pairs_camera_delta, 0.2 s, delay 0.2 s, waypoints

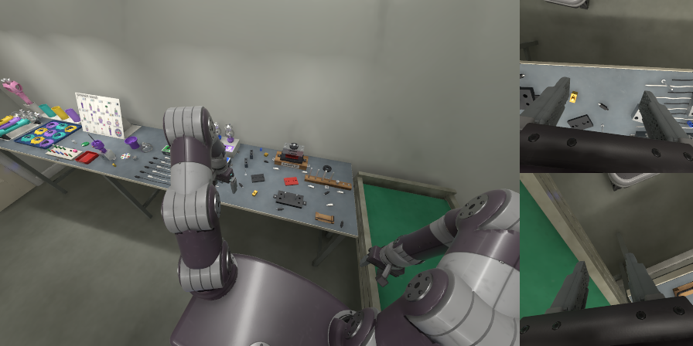R 427 363 665, -1 65 76, -84 -42 35, 50. L -164 63 810, 0 65 76, -92 -30 26, 94. Base. Camera 871, 0 -66 -75

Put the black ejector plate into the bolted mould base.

R: position x=+0 y=-2 z=+3 rotation rx=-0.7 ry=-0.1 rz=-0.2 | L: position x=+0 y=-1 z=+4 rotation rx=-0.2 ry=+0.0 rz=-0.1 | base forward=+83 left=+64 turn_left=+0.4
